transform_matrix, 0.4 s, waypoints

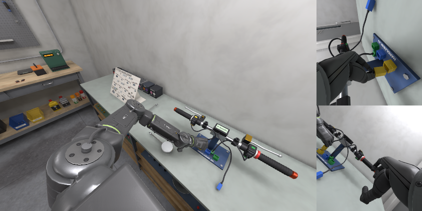R 391 -211 159, 62 16 -77, 74 19 64, 31, tips 12 9 91, 13 69 91, 5 36 62, -8 34 55, -18 32 50. L 571 107 82, 81 11 -58, -13 99 0, 0, tips 12 -32 105, 13 -49 106, 6 -36 61, -9 -34 54, -18 -32 49. Base. Head 43 40. Camera 115 58 690, 56 53 -64, 69 -73 0
right matrix: -0.254 0.745 0.617 0.391 0.967 0.193 0.165 -0.211 0.004 0.639 -0.769 0.159; gripper: 0.031; thumb: 0.012 0.009 0.091; index: 0.013 0.069 0.091; middle: 0.005 0.036 0.062; ring: -0.008 0.034 0.055; little: -0.018 0.032 0.050
left matrix: -0.577 -0.135 0.806 0.571 -0.082 0.991 0.107 0.107 -0.813 -0.004 -0.582 0.082; gripper: 0.000; thumb: 0.012 -0.032 0.105; index: 0.013 -0.049 0.106; middle: 0.006 -0.036 0.061; ring: -0.009 -0.034 0.054; little: -0.018 -0.032 0.049
base: 0.000 0.000 0.000
head: 0.758 0.695

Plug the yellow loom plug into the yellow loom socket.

right matrix: -0.254 0.745 0.617 0.391 0.967 0.193 0.164 -0.212 0.003 0.639 -0.770 0.159; thumb: 0.013 0.009 0.091; index: 0.013 0.070 0.091; little: -0.018 0.032 0.049
left matrix: -0.584 -0.194 0.789 0.571 -0.112 0.981 0.158 0.106 -0.804 0.003 -0.594 0.072; thumb: 0.012 -0.031 0.105; index: 0.014 -0.041 0.105; middle: 0.006 -0.036 0.063; ring: -0.009 -0.034 0.055; little: -0.017 -0.032 0.050
